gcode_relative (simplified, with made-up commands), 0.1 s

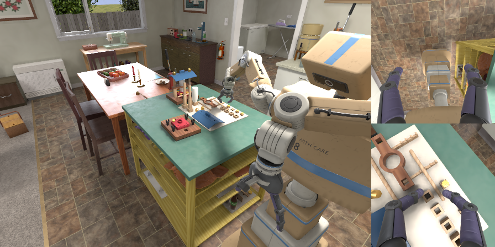R -233 -798 75, -28 -39 -88, -81 59 -1, 39, tips 0 -28 146, 0 27 146. L 407 41 264, 0 0 -100, 0 -100 0, 126, tips 0 75 146, 0 -74 147. Base. Camera 764 242 768, -44 -72 -53, -85 53 -2

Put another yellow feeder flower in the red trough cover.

T1 G91 G1 X-12.6 Y-1.2 Z-3.9 A-0.2 B0.4 C-2.1 S38.7
